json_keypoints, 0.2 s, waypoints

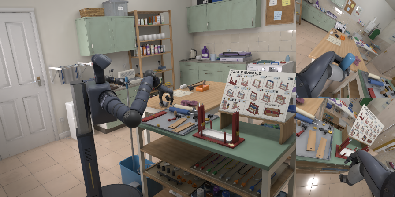R 410 -345 264, 0 0 -100, 100 0 0, 25, tips 15 19 124, 15 74 126, 6 44 74, -10 40 66, -21 39 60. L 369 546 246, 61 -69 -39, -74 -67 1, 0, tips 16 -40 123, 24 -51 124, 6 -51 124, -10 -43 56, -22 -42 51. Base. Camera -105 -1706 701, 27 93 -26, 95 -30 -8
{"right": {"points": [410.8, -345.4, 383.9, 388.2, -345.5, 264.0, 432.7, -345.4, 263.8], "thumb": [14.6, 19.4, 124.3], "index": [15.3, 74.3, 125.6], "middle": [6.2, 43.5, 74.1], "ring": [-10.2, 39.9, 66.0], "little": [-21.5, 38.6, 59.9]}, "left": {"points": [295.9, 628.9, 292.6, 361.8, 539.6, 246.0, 376.7, 552.9, 245.7], "thumb": [15.8, -40.2, 123.2], "index": [23.5, -50.8, 124.2], "middle": [6.1, -50.8, 123.8], "ring": [-10.2, -43.2, 55.7], "little": [-21.8, -41.6, 51.0]}, "base": [0.0, 0.0, 0.000]}

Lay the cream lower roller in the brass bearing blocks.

{"right": {"points": [410.7, -345.7, 383.9, 388.3, -345.7, 263.9, 432.5, -345.6, 263.8], "thumb": [14.7, 18.9, 124.3], "index": [15.2, 73.3, 125.6], "middle": [6.2, 43.6, 73.5], "ring": [-10.3, 40.2, 65.4], "little": [-21.2, 38.6, 60.0]}, "left": {"points": [288.2, 627.3, 292.3, 354.0, 537.8, 245.9, 369.0, 551.2, 245.6], "thumb": [15.9, -45.6, 121.4], "index": [23.2, -49.5, 123.7], "middle": [6.0, -51.3, 123.7], "ring": [-10.4, -43.2, 55.3], "little": [-21.1, -40.7, 52.0]}}
